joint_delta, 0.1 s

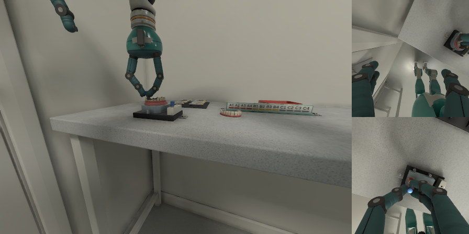R joints 149 33 -112 77 130 -73 155, 527 34 69, -1 0 -100, -6 -100 0, 3, tips 0 -13 145, 12 7 147, -12 7 146. L joints 162 -17 110 106 61 100 -146, 452 231 192, 0 0 -100, 0 -100 0, 126, tips 0 75 145, 12 -74 147, -12 -74 147. Torso joints 366. Base. Camera 186 -10 78, 96 -10 -24, -11 -99 0

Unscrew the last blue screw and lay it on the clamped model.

R500500500500500500500498t500515493i500487494m500490495 B500500500
